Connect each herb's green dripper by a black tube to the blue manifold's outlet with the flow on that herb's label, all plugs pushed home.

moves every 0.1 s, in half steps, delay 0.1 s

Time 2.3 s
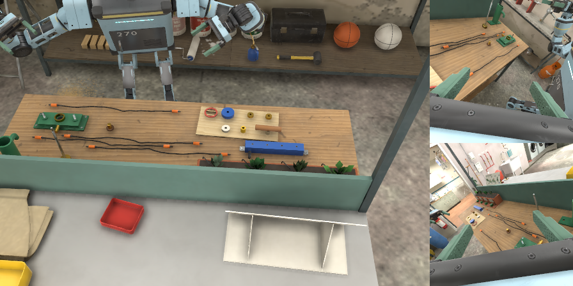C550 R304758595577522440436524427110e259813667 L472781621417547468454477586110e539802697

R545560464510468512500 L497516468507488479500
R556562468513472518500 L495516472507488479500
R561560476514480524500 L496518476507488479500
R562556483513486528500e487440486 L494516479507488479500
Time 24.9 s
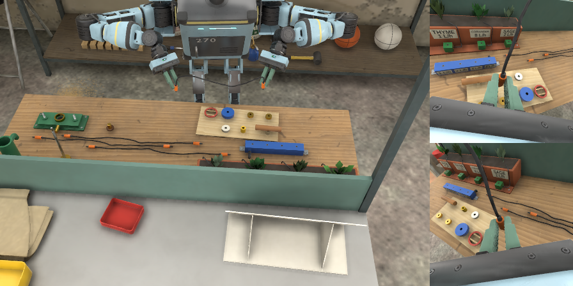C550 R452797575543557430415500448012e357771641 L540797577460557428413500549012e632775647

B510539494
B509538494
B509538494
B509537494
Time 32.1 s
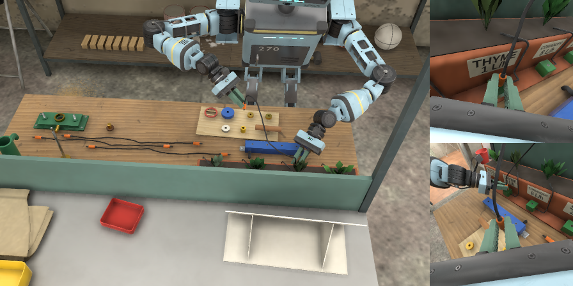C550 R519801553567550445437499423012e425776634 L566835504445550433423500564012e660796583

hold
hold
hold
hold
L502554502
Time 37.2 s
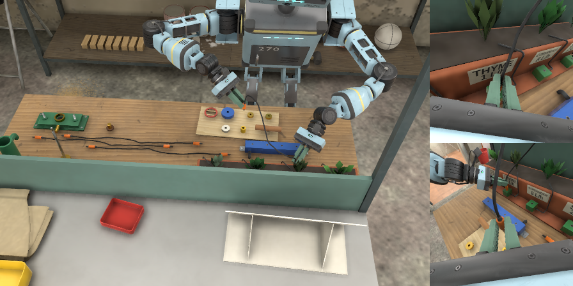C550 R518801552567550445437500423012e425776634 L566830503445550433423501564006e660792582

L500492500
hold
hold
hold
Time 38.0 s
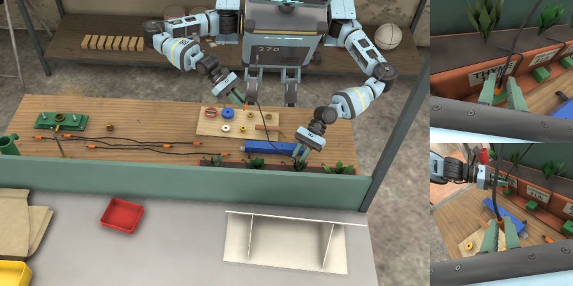C550 R518801552567550445437500423012e425776634 L566829503445549433423500564021e660792582

L510496512
R502500500 L520484525
R514500500 L533466537502502498500e541470515
R528500497 L540452548506502497500e552452522
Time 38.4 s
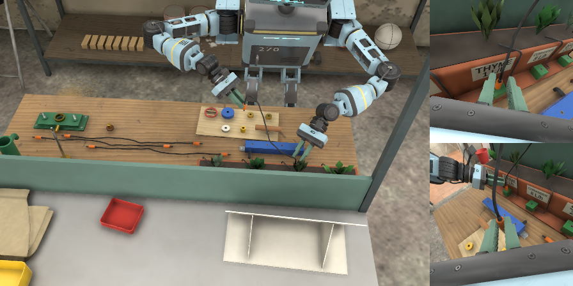C550 R519801552567550445437500423012e425776634 L569827507445550433423500564021e663792584

R544500495 L540436548509502494500
R560502492e524484449 L538426544511504490500
R571504490 L544430545511506490500
R577506489 L555442550512506490500
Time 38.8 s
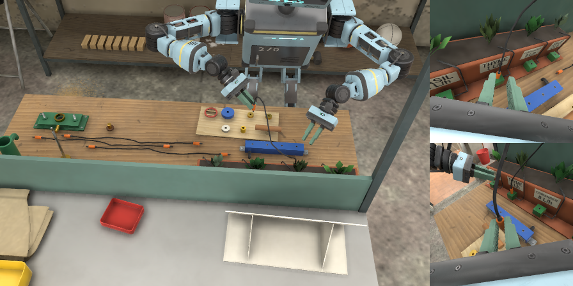C550 R530801551567550445437500423012e429774627 L577812517446556437424501566021e673779589

R581510488 L567454552512506488500
R581510488 L576462552512506488500
R579514489500500498500e551508439 L580474554512506490500
R579518487e557512440 L582478555512506490500
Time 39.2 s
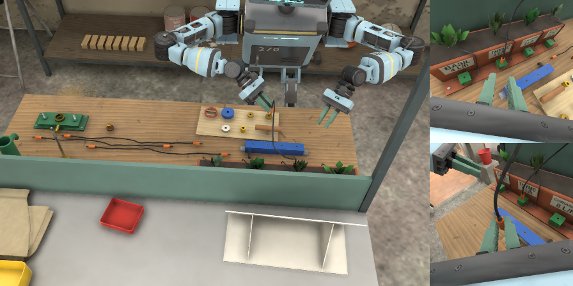C550 R547803548567550445437500423012e439774612 L592803528449566445427501569021e685771598

R577526485e557520444 L584482555512506488500
R573530486e556528450 L584486553512506488500
R568538484e559536454 L584486553511504490500
R564546485e556542460 L584488553511504490500
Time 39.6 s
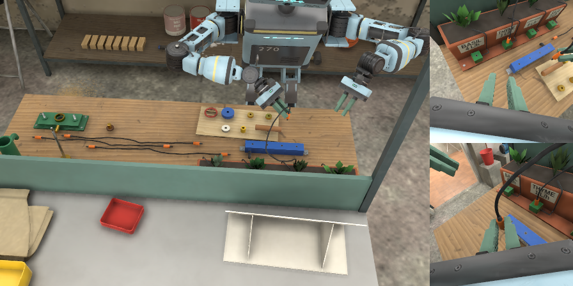C550 R564809545567550445437500422012e452778600 L611799540452574453430501572021e696769612

R552548485498500498500e546542472 L582490551511506490500
R538546487e535538482 L575490546511504490500
R525540492 L557494535509502492500
R515528493 L538496524505502495500
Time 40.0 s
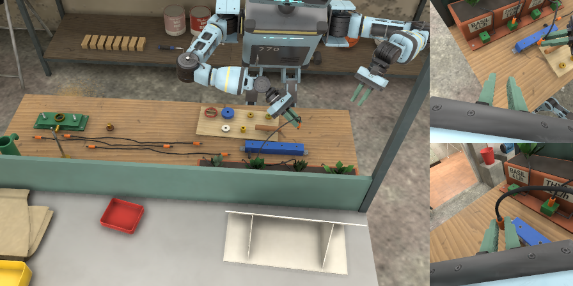C550 R574819542568549445437500422012e462787593 L627796551456580460433500574021e704771625

R507514495 L520498511504502497500
L507500503
hold
hold
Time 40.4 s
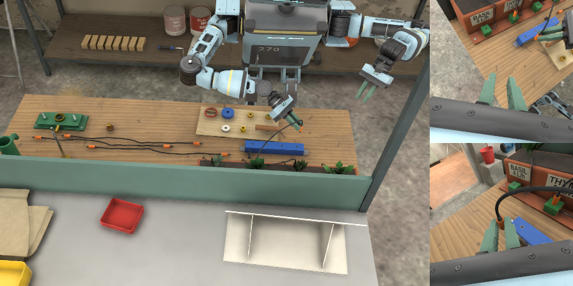C550 R576822541568549445437500422012e465790592 L631796554457582462433500575021e706772629

R495506485
R490516467
R486526456
R486532454e506504497
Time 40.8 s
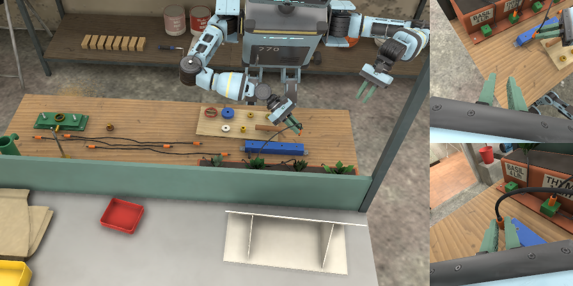C550 R574824536568549445437500422012e465790592 L631796554457582462433500575021e706772629

R491534469e508506497
R496530487
R499526496
R500524498
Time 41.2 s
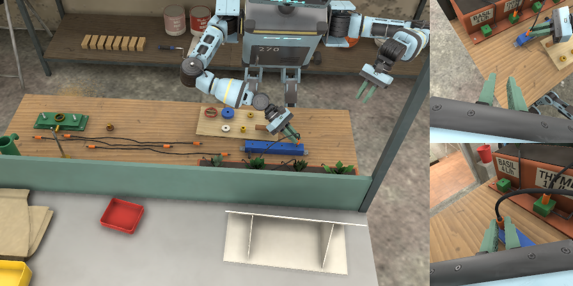C550 R573831531568549445437500422012e466792592 L631796553457582462433500575021e706772629

R500520500
R500524502502500502500
R500524502
R500520502505500503500
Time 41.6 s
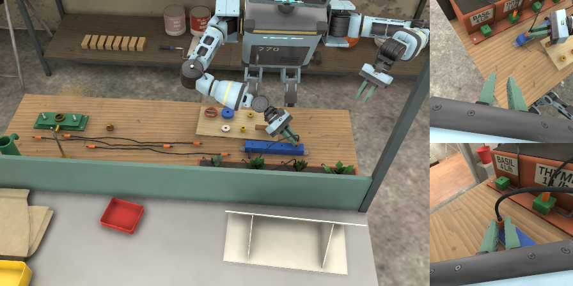C550 R573833530568548444437500423012e466795592 L631796554457582462433500575021e706772629

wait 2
R500524502505500505500
R500532502507500507500
R498540502510500509500
R498546502
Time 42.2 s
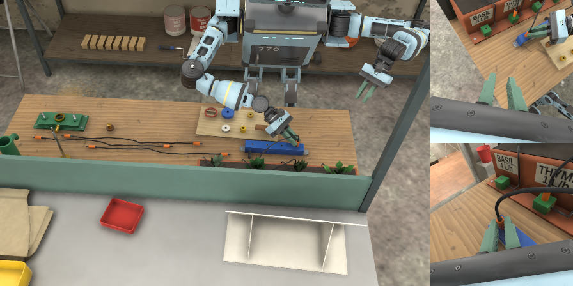C550 R573833530568548444437499422012e466795592 L631796554457582462433500575021e706772629

R498550502
R498552502510502509500
hold
hold
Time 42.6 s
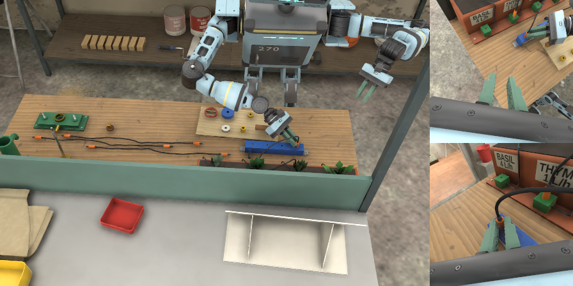C550 R573835530568548444437499422013e467796592 L631796554457582462433500575021e706772629

R498530502507500505500e507492495
R498518502505500503500
R500506502504500501500
R500496502502500500500
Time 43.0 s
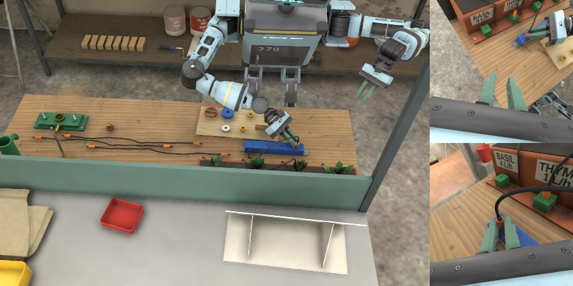C550 R573835530568548444437499422012e466795592 L631796554457582462433500575021e706772629

R500494502
hold
hold
R500496502500500498510
R500498502500500498509
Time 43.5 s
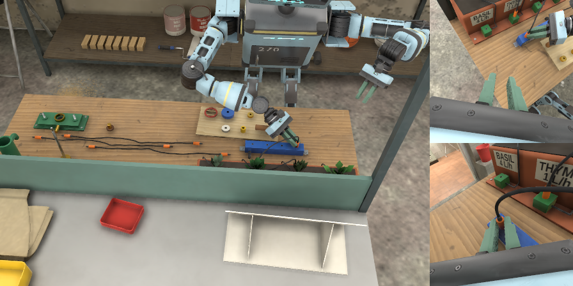C550 R573835530568549445437500423012e466795592 L631796553457582462433500575021e706772629

hold
R496502503
R488496510
R475484520500500502500
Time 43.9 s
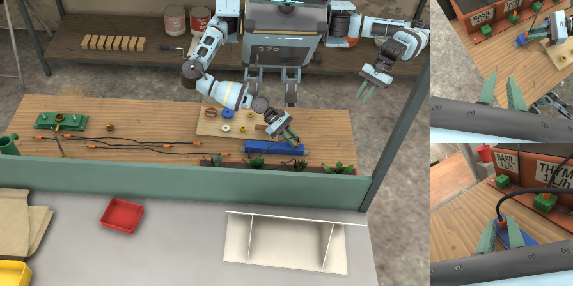C550 R573834531568548445437500422021e466796592 L631796553457582462433500575021e706772629

R459464531503502504500
R452446539507502505500e453442520
R455432536510504509500e462418516
R459422531513504514500
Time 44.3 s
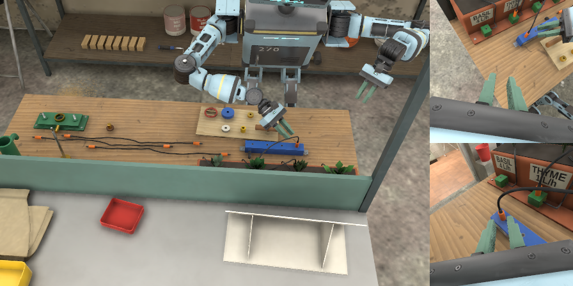C550 R565827537566551445436501423021e458789596 L631796553457582462433500575021e706772629

R454422530515504516500
R442428532515504516500
R431442534515506516500
R419452536515506516500
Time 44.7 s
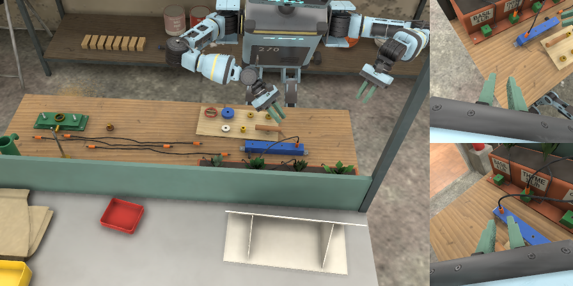C550 R554810544559562448433501425021e451771601 L631796553457582462433499575021e706772629

R413462537515504516500e453462557
R407468538515504516500e451472561
R407474538514506514500e455484560
R405478538514506514500e459492560
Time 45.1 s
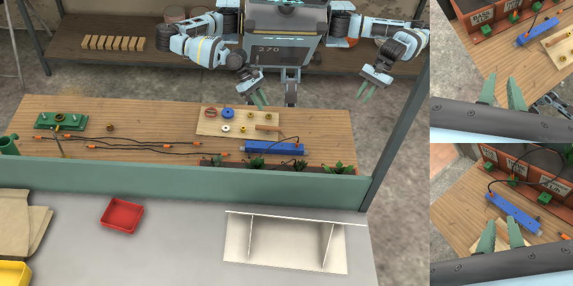C550 R535801552549574453430501428021e440763613 L631796553457582462433499575021e706772629

R405480538515504516500e461496559
R405482536515504516500e465498559
R408484534514506514500
R418486530512504512500
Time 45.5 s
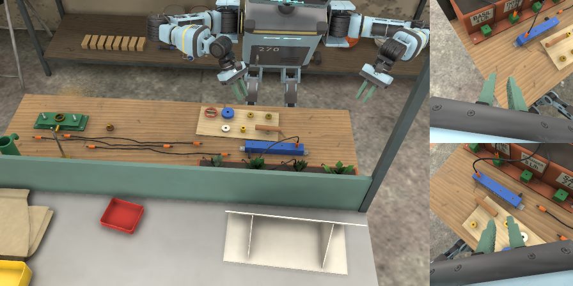C550 R515796561539583460428500431021e431761627 L631796553457582462433499575021e706772629

R435490523510502509500
R454494516507502507500
R477498506
R494498501
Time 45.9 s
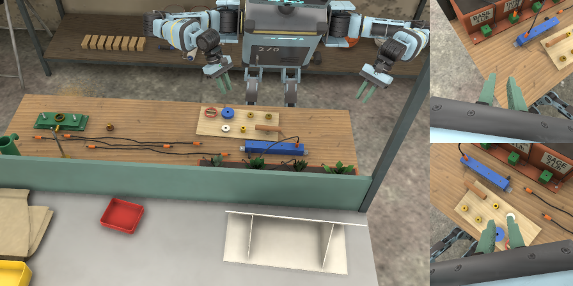C550 R500794566532588465426500433021e427763635 L631796554457582462433500575021e706772629

hold
hold
hold
B500498500
B500495500
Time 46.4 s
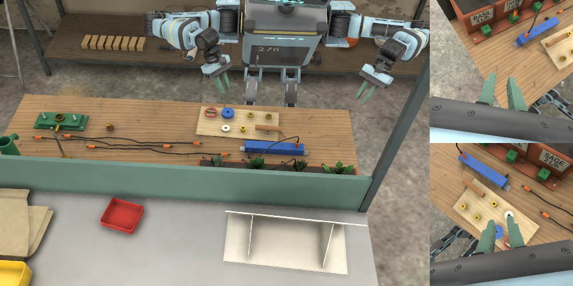C550 R500794566532588465426500433021e427763635 L631796553457582462433500575021e706772629

B500492500
B500488499
B500484499
B500481499
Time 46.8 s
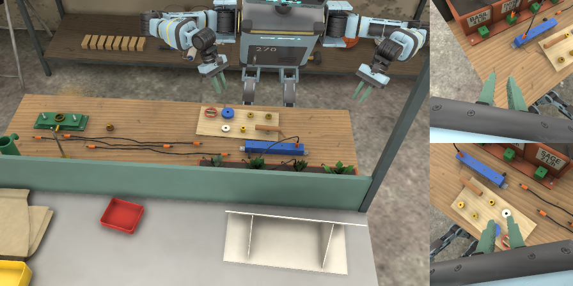C550 R496794567531588465426500433021e423763636 L627796554457582462434499575021e702772629

B500479499
B499476499
B499473499
B500470499
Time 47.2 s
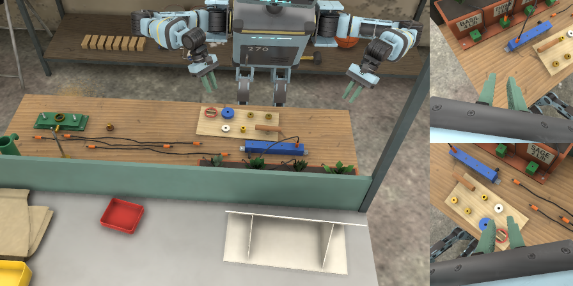C550 R486794568531588465425500433021e414763637 L617796554457582462434499575021e693772629

B500468499
R498502498 B500466499
B499465498
B499464498
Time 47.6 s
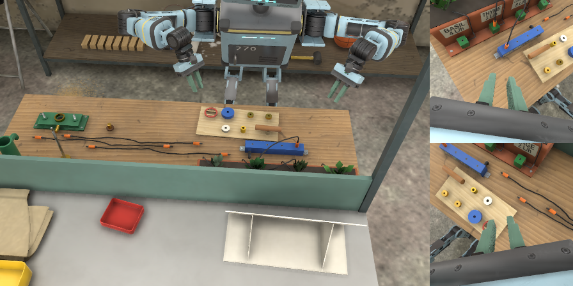C550 R471794569531588465425500434021e400763638 L602796555457582462434499575021e679772630

B500463499
B500462499
B500461498
B499461498
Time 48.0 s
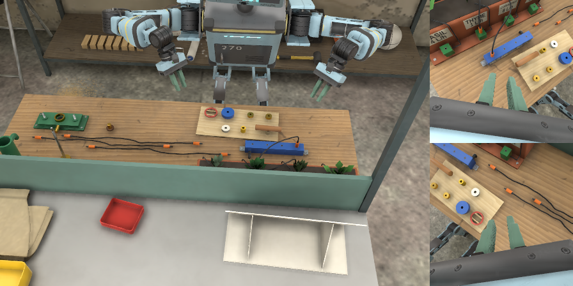C550 R454794570531588465425500434021e384763640 L585796556457582463434499575021e662772631

B499461499
B499462499
B500463498
B500464498
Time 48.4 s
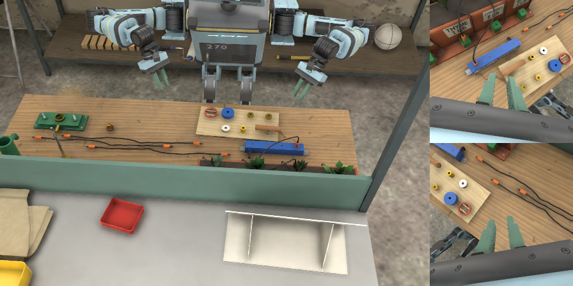C550 R436794572531588465425500434021e367763642 L567796557456582463435500576021e645772631

B500465499
B500467499
B499470499
B499472499
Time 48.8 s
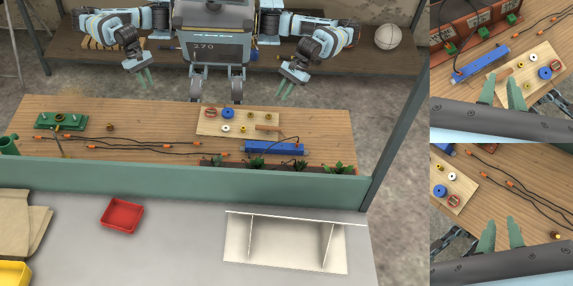C550 R421794574531588465424500435021e351763644 L552796558456582463435500576021e630772632

B500474499
B500477499
B500480499
B500483499
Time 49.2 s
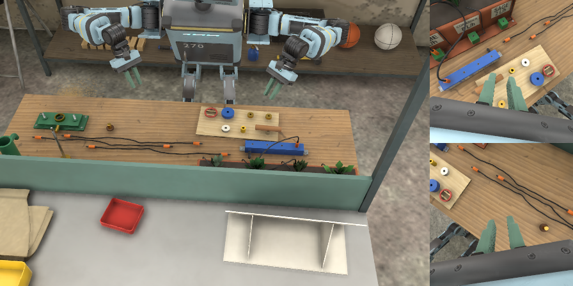C550 R409794575531588465424500435021e340763646 L541796559456582463435500576021e618772633

B500486499
B500489500
B500493500
hold
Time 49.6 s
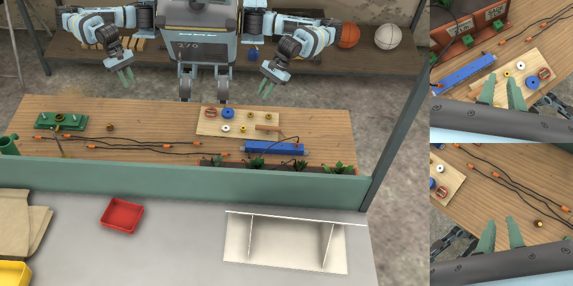C550 R404794576531588464424500435021e333763647 L535796559456582463435500576021e612772633

hold
R502500498 L500502498
R492504491503496504500 L491504493501504494500
R479512483506492509500 L479510485504508487500
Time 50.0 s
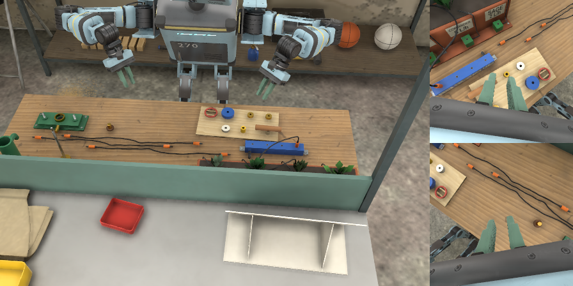C550 R404794575530588465424500435021e332763647 L534796559456582463436500576021e611772633

R469518473509488515500 L469516475507512481500
R461522464510484521500 L462522468508516474500
R455526459510482525500 L458526465508518472500
R450528456513482526500 L455528463507520470500
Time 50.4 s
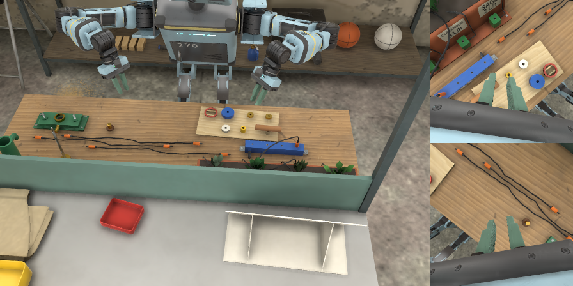C550 R396798569522594473432495427021e335763642 L527800553467590472445505583021e604768621

R452530455513482526500 L455528463509520470500
R452532457513480526500 L457528463509520468500
R452532457513480526500e529492457 L458530465507520468500
R455532459512480524500e530494459 L460530466507520470500
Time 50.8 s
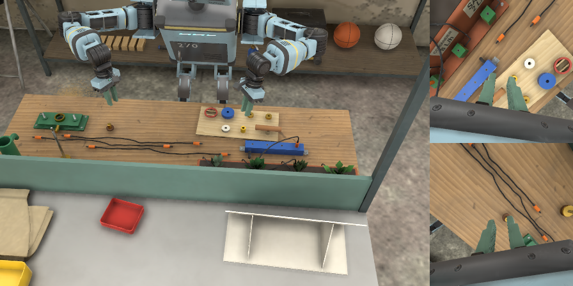C550 R386805559506599485445491417021e340762632 L518806545485597482460511591021e589764604

R455532459512480524500e530496461 L462532466509520470500e416486449
R455534461513482526500 L464532467509520470500e413488454
R457536463511482527500 L466532467507520468500
R460538464513480526500 L468538469507520468500
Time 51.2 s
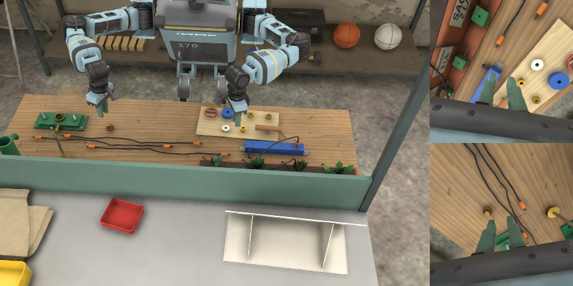C550 R376812550489599495459490409021e347761623 L510813538505599490477511597021e571761592

R460540464513480526500 L469540471507520470500
R462542466513480526500 L471542472507520470500
R464546469513480526500 L476546476507520468500
R467548473511480527500 L478548477509520470500
